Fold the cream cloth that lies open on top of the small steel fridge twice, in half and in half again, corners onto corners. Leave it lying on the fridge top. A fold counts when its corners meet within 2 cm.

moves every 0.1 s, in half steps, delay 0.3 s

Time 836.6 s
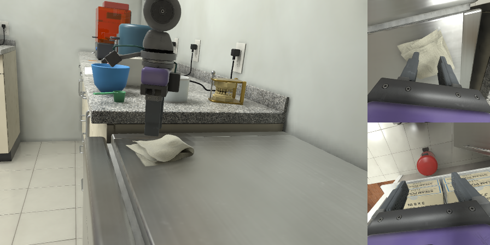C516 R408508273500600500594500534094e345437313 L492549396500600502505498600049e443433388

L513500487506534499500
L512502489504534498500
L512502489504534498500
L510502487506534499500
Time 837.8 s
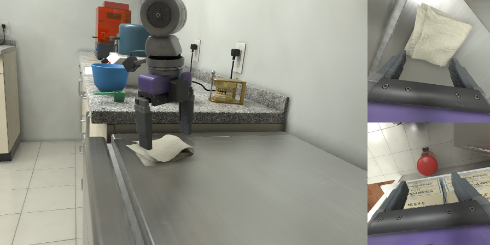C516 R408508273500600500594500534094e345437313 L499550388510599509572487569094e445434385

L504524498
hold
hold
L500500500
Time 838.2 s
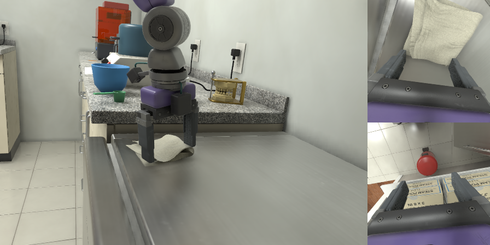C516 R408508273500600500594500534094e345437313 L501556385510599509574486565094e449437382

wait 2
L500502500
L500504500
L500504500
L500504500
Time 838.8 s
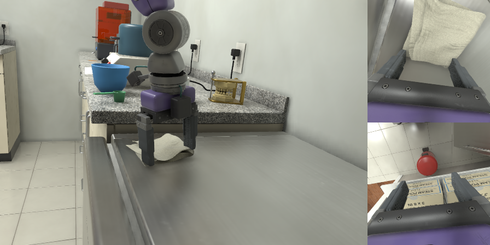C516 R408508273500600500594500534094e345437313 L501557386510599509574486566094e451438382

hold
L500502500
hold
hold
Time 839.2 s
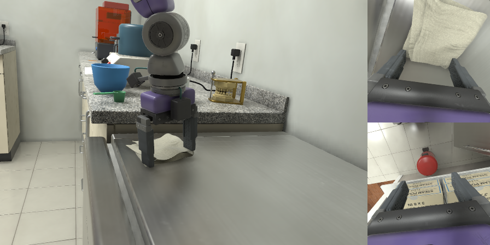C516 R408508273500600500594500534094e345437313 L501557386510599509574486566094e451439381

L500502500500500500497
hold
L498504499499500502500
L498506496498500503496
L496506495495500504508
L495504497495500504497
L497504498498500503500
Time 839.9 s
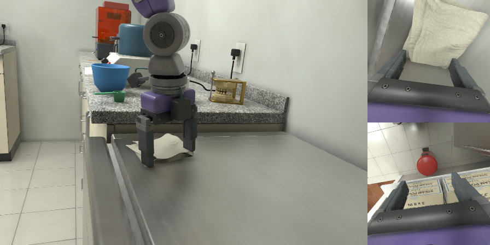C516 R408508273500600500594500534094e345437313 L501558385509599508575488566090e451439382

L499504497499500502500
L501502498499500502508
L500502500
L500502500500500500497
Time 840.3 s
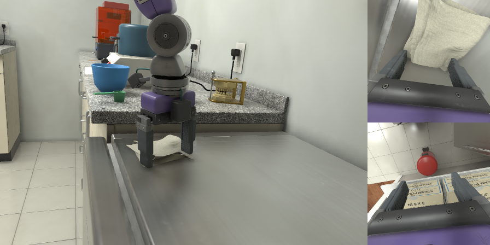C516 R408508273500600500594500534094e345437313 L500558385506600506575492566091e452440382

hold
hold
hold
L502502501501500498497
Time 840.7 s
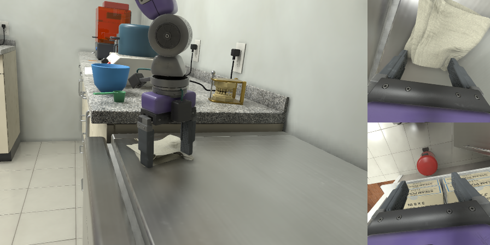C516 R408508273500600500594500534094e345437313 L500558385505600505575493566088e452440383

hold
hold
hold
L499502502496500502500
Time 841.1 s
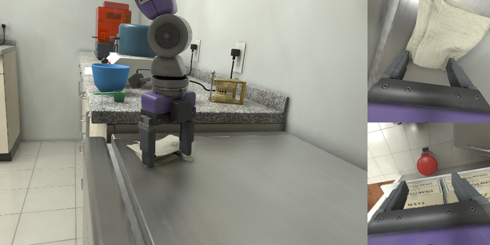C516 R408508273500600500594500534094e345437313 L500558385506600506575492566081e452440382

L500504500493500507500
L502502501492500509500
L500500500493500507500
L500498500489500510500
L500496500484500518500
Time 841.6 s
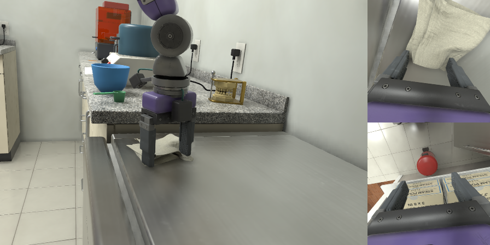C516 R408508273500600500594500534094e345437313 L500559385503600503575496566081e453440383

L500496500480500525500
L502496501476500527500
L500498500473500528500
L500502500473500528500
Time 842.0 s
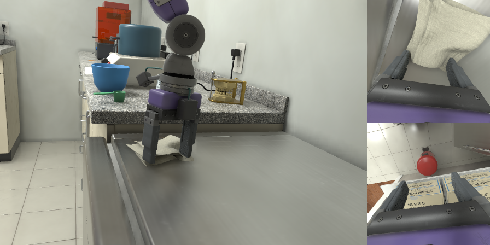C516 R408508273500600500594500534094e345437313 L500558385494600495575508566081e455443386

L500506500479500522500
L498512499489500514500
hold
hold
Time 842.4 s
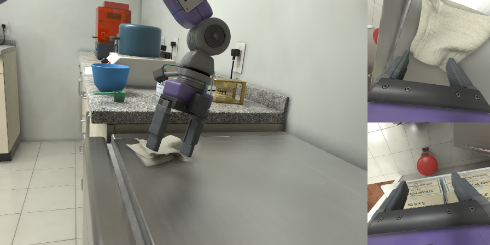C516 R408508273500600500594500534094e345436313 L501555385475594478571533562080e461449390

L497516498496500502497
L498508499
L500504500
L503504502
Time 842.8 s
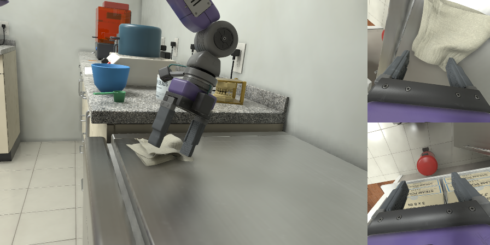C516 R408508273500600500594500534094e345437313 L501554386471592475569539561080e463451391

L503506502499500502497
L504508505
L504506505499500502497
L504508505
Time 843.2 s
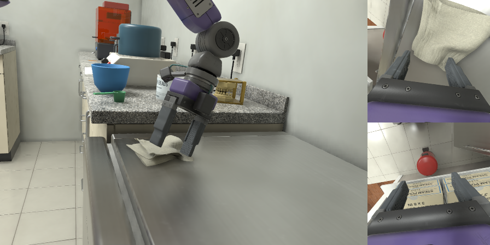C516 R408508273500600500594500534094e345437313 L502554386470592473569540561074e463452391

L504508505500500500497
hold
L502506501499500502497
hold
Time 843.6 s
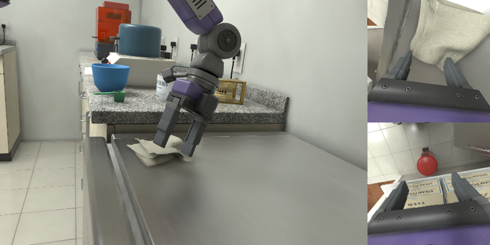C516 R408508273500600500594500534094e345437313 L503555387470591473569540560067e464453391

hold
L498506499501500498500
L498508499507500493500
L498510499513500487500
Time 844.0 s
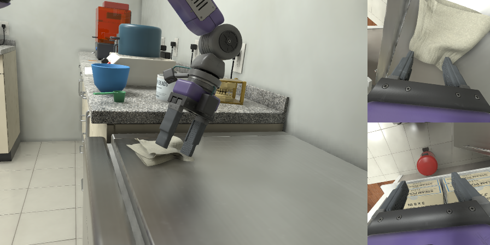C516 R408508273500600500594500534094e345437313 L503555387469591473568541560063e464453392

L498510499516500482497
L498508499517500480500
L498506499518500483500
L500506500515500483500
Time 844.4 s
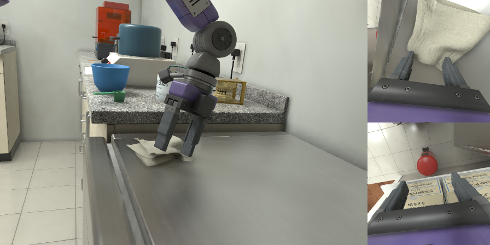C516 R408508273500600500594500534094e345437313 L503556387476595479571532563063e462451390

L500504500509500489508
hold
hold
hold
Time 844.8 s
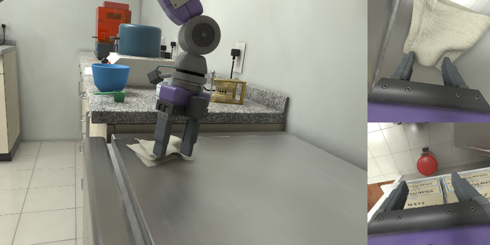C516 R408508273500600500594500534094e345437313 L502557387489599490574515565060e458445388

hold
hold
L500502500501500498514
L498506499505500496500
L497506498507500493500
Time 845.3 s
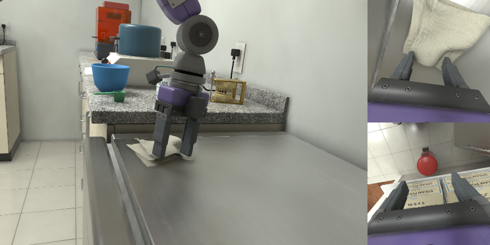C516 R408508273500600500594500534094e345437313 L502557387490599491574514566061e457444387

L495504497507500493500
L493504496506500494500
L495502497505500496500
L498502496
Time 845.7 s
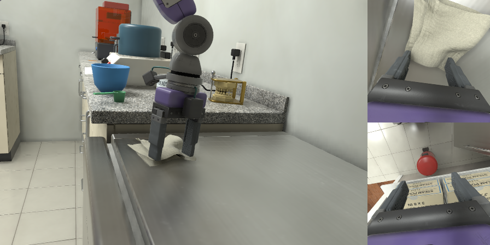C516 R408508273500600500594500534094e345437313 L502558386494600494575508566075e456443386

hold
hold
hold
L497478501
